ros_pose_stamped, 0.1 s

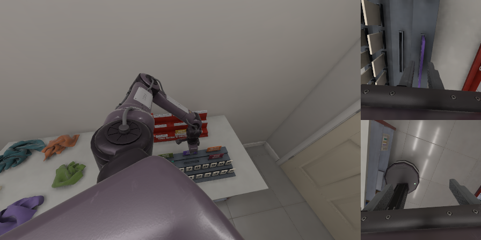R 399 -320 444, 0 0 -100, 0 -100 0, 110. L 380 371 105, -1 0 -100, 41 91 0, 24. Base. Head 57 46. Camera 100 68 840, 37 58 -73, 84 -55 0
right_pose: {position: {x: 0.3995, y: -0.3202, z: 0.4435}, orientation: {x: -1.000, y: 0.000, z: 0.001, w: 0.001}}
right_gripper: {position: 0.1100}
left_pose: {position: {x: 0.3804, y: 0.3714, z: 0.1049}, orientation: {x: -0.208, y: -0.978, z: 0.001, w: 0.002}}
left_gripper: {position: 0.0239}
base: {forward: 0.0000, left: 0.0000, turn_left: 0.000}
head: {pan: 0.994, tilt: 0.811}

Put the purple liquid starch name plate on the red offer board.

right_pose: {position: {x: 0.3986, y: -0.3202, z: 0.4438}, orientation: {x: -1.000, y: 0.000, z: 0.000, w: 0.001}}
left_pose: {position: {x: 0.3788, y: 0.3716, z: 0.1021}, orientation: {x: -0.208, y: -0.978, z: 0.001, w: 0.001}}
head: {pan: 0.992, tilt: 0.811}
